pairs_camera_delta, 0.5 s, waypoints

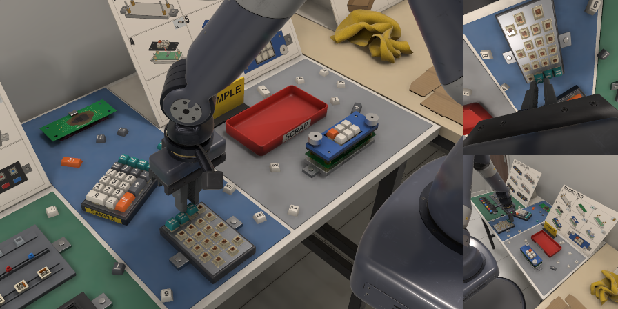R -72 72 868, -8 69 72, -74 45 -51, 14. Base. Camera 1477, 0 -75 -66

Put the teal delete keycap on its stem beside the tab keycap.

position x=+0 y=+2 z=+2 grip=+15
